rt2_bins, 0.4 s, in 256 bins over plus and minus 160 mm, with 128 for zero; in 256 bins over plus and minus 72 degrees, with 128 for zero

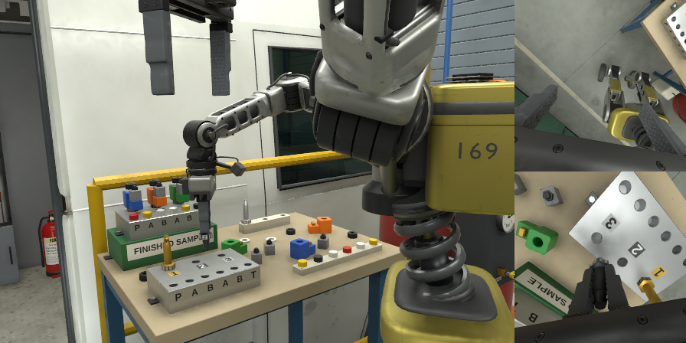R 445 -131 117, 0 0 -100, -37 93 0, 15. L 226 257 412, 0 0 -100, 0 -100 0, 110. Base. Camera 0 643 391, 37 -91 -17, -93 -37 -2

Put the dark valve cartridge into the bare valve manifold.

0 131 155 128 128 128 144 255 128 128 128 128 128 128 0 128 128 128
